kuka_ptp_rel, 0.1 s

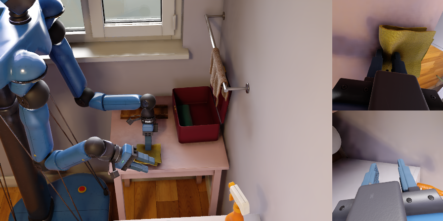R joints 26 -11 143 24 -76 -110, 477 -315 251, 87 1 -50, 50 0 87, 42. L joints -16 10 92 24 -96 17, 477 5 21, -2 -42 -91, -5 -91 42, 23. Torso joints 607. Base. Camera 495 -1392 1468, 4 75 -66, 100 -5 0

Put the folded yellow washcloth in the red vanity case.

L: PTP_REL {A1 0.75, A2 -0.14, A3 -0.29, A4 1.74, A5 0.45, A6 -0.67}
L: GRIP(21.4)
